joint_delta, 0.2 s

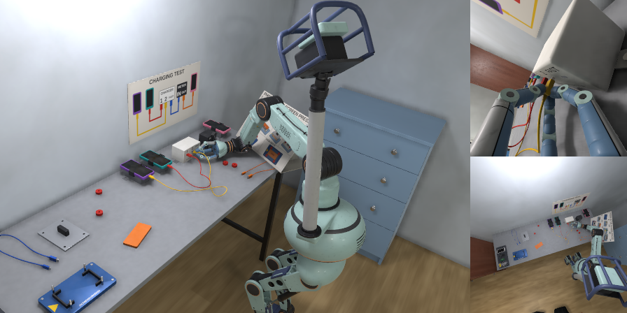R joints 24 63 82 96 87 28, 595 -24 44, 52 85 -7, -5 -5 -100, 3, tips 0 -13 146, 6 6 144, -6 5 144. Torso joints 229. Base. Camera -422 1357 1072, 43 -74 -51, -82 -56 11

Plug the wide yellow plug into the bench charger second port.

R500499501500499500507t500523486i483484486m519482483 B500500500
